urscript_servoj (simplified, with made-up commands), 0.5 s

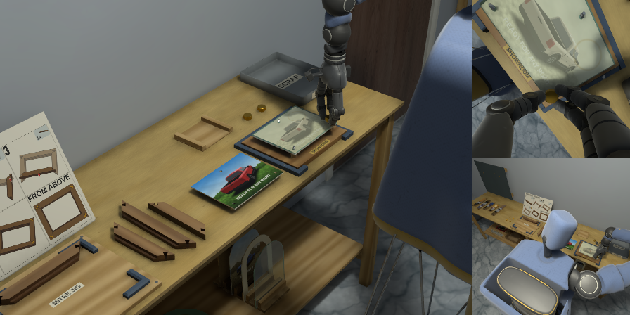R joints 113 49 -127 131 -66 -1 -158, 564 -274 70, 0 0 -100, 82 -57 0, 13, tips 0 -21 176, 15 15 178, -15 14 177. Torso joints 650. Base. Camera -494 1402 1253, 53 -63 -56, -76 -65 0
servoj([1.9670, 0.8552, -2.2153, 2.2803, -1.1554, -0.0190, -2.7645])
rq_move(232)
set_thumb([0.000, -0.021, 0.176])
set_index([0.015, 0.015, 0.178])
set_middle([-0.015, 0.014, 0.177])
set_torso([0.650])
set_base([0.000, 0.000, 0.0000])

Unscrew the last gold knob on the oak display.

servoj([1.9671, 0.8536, -2.2139, 2.2797, -1.1583, -0.0190, -2.7130])
rq_move(225)
set_thumb([0.000, -0.024, 0.176])
set_index([0.015, 0.018, 0.178])
set_middle([-0.015, 0.017, 0.178])
set_base([0.000, 0.000, -0.0002])
